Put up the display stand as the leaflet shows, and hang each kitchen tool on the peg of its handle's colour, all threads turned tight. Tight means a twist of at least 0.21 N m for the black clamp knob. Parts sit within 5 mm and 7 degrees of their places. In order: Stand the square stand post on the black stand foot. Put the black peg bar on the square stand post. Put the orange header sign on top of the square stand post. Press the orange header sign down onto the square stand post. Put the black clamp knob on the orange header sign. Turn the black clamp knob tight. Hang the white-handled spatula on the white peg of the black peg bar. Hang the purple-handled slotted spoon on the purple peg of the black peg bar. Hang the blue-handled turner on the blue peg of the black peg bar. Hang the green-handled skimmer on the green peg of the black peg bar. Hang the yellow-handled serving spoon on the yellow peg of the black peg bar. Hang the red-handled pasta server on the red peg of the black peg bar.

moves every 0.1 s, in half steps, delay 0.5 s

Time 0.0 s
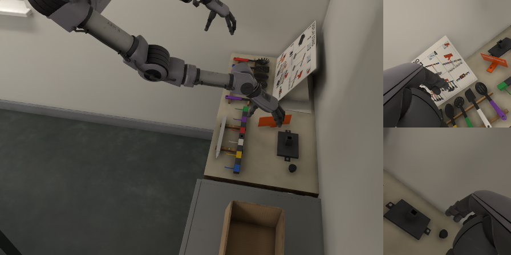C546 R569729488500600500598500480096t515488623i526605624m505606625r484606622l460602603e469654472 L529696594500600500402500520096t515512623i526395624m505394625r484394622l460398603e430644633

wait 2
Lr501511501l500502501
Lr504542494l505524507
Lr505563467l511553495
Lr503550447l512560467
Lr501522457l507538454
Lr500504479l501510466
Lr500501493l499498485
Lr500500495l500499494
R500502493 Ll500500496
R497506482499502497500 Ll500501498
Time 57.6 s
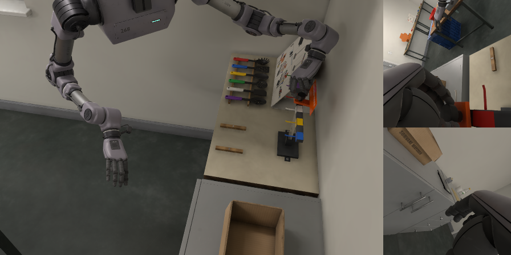C546 R429755437483585450552465422096t515488623i526605624m505606625r484606622l460602603e362710534 L603711500513591462594501534023t515471624i522433625m505433625r488457556l472460551e566682580

L498502499501452498500t500507499i501493500m500493499r500501503l500501502
L495502497503412499500t501508499i501494500r500502506l500501504
L490502496500398500500t501504500i500498500m500497500r500503507l500501505
L489500491496402500500i500501500m500501501r500501505l500501504
L491498487496402500500i500503500m500503501r500500504l500501504
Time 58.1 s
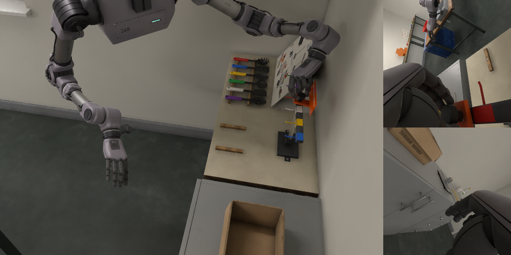C546 R429755437483585451552465422096t515488623i526605624m505606625r484606622l460602603e362710534 L603711500515589457595500532028t514474625i523430625m505430626r488457556l472460552e566682584

L494496487497400498500i500501500m500500501r500500503
L500496488498400496500t500497500i500503500m500502500
L504498490499394497500t500496501i500505500m500505500
L500500493500418500500
L496498495501460498500t500496500i500505500m500506500
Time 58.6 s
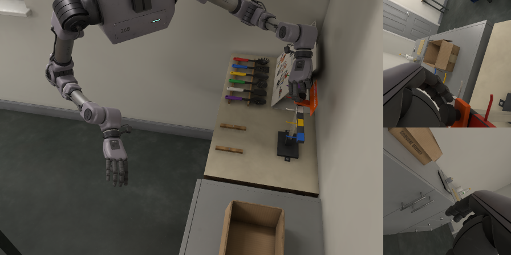C546 R429755438483585451552465422096t515488623i526605624m505606625r484606622l460602603e362710534 L603711500541589482542499591040t515480624i523426625m505425625r489460564l473462557e558686599

L500498504502512497500t500498500i500501500m500502500
L500502507501564498500t501489497i500505499m500505498r500500499l500500499
L501502510503594499500t502475492i499512496m500511495r500500497l500500497
L500500512502600501500t503465485i499518494m500518492
L501500510501600503500t503467487r500500497
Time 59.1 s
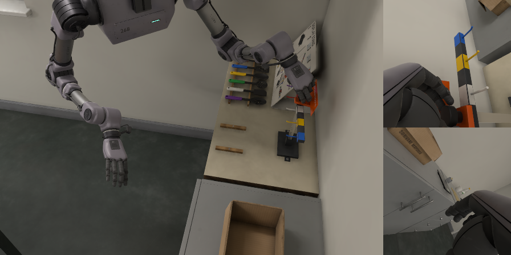C546 R429755437483585450552465422096t515488623i526605624m505606625r484606622l460602603e362710534 L602711498541590516462501593030t515476625i522431625m505431626r489460566l473462559e537709570

L504500512500600504500r500500497l500500498
L508500510500602504500t503470488m500517493l500500498
L509500508499602502500t502473490i499514496m500514495r500500497l500500498
L505498503499602502500t501481494i499509498m500510497
L500498500498566503500t500493498i500503499m500503499r500500501l500500501
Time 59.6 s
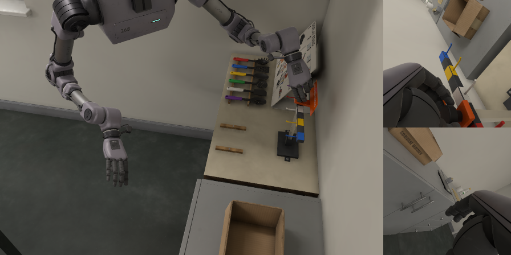C546 R429755438483585451552465422096t515488623i526605624m505606625r484606622l460602603e362710534 L602711500545589488528498596023t516471624i522433625m505433625r489460563l473462557e559686599

L498498499499520502500t500501500i500500499m500500499
L497500501503458499500i500500499
L495500497503412499500i500499500m500500499
L492500495500398500500t500500499m500499500
L489500491497400501500t500502500i500497501m500497501
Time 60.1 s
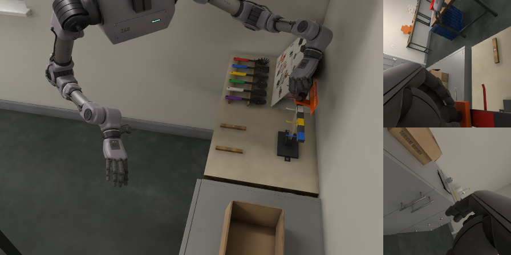C546 R429755438483585451552465422096t515488623i526605624m505606625r484606622l460602603e362710534 L603711500517589457593499536024t516472624i522433625m505433625r489460559l473462554e566682584

L491498487496404500500t500506500i500495501m500495501r500500501l500500501
L494498487497402498500t500502500i500499500m500498500r500500505l500500504
L499498490497396498500t500496500i500504500m500505500
L502498489498396499500t500495500m500505500
L500498493501418498500i500504500m500505500
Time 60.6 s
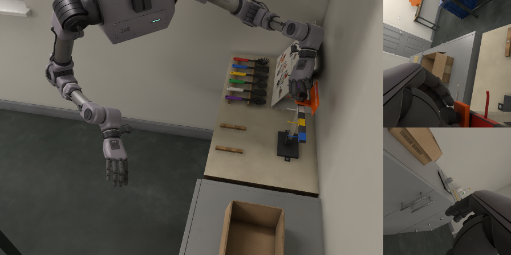C546 R429755438483585451552465422096t515488623i526605624m505606625r484606622l460602603e362710534 L603711500537590476558498582028t515474624i522432625m505431625r489460561l473462556e561682600

L496500495501458498500t500495499m500503499
L501500503501512498500t502479494i499509497m500510496r500500497l500500498
L502500508504564498500t504465486i499516494m500517492
L501500513501594498500t504466485i499517494m500518492r500500497l500500497
L500500512500604500500t503467486m500519492r500500497
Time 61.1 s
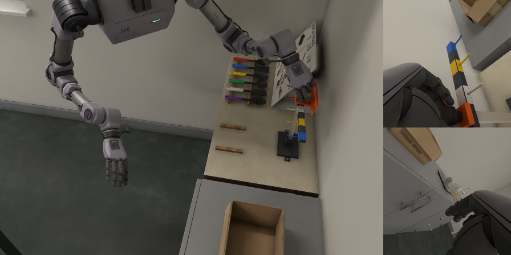C546 R429755438483585450552465422096t515488623i526605624m505606625r484606622l460602603e362710534 L603711499542590513470501595028t515475624i522433625m505431626r489460566l473462559e538709572

L500500512501602503500t503470488m500518493r500500497l500500498
L504502509501600503500t502473490i499514496m500516494r500500497l500500498
L508502510501598503500t502479493i499510497m500513495r500500497l500500498
L509500508501602503500t501484495i499507498m500510496l500500498
L507500504498602503500t500488497i500505499m500508498r500499497l500499498
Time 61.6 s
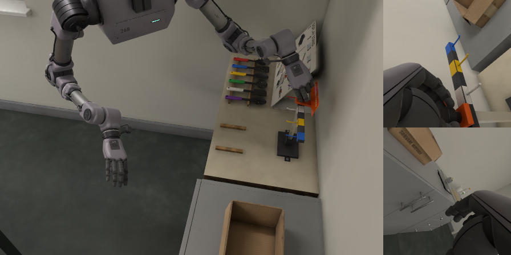C546 R429755438483585451552465422096t515488623i526605624m505606625r484606622l460602603e362710534 L602711500546589496510499599022t516470623i522435624m505432625r489460563l473462557e554692596

L501500498498566503500t500490497i500504499m500506498l500499498
Lt500491498l500499498
L497500501502504501500t500493498i500503499r500499499
Lt500491498i500504499r500498499l500499499
Lt500488497i500505499m500508497
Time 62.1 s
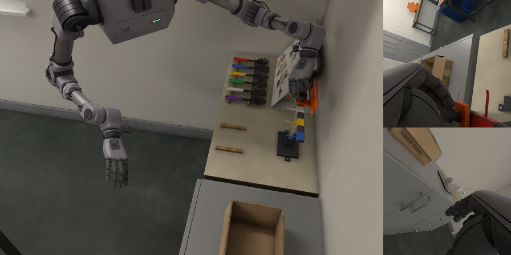C546 R429755438483585451552465422096t515488623i526605624m505606625r484606622l460602603e362710534 L603711501524589461586498550023t516472624i522435625m505432625r489460558l473462554e566681588

Lt500490498i500504499m500506498
L504500498t500497499i500501499m500502499r500501500
L507500497500494500500t500501500i500499500m500499500l500501500
L502500497500454500500
L497502498501412498500t500501500i500499500m500499500
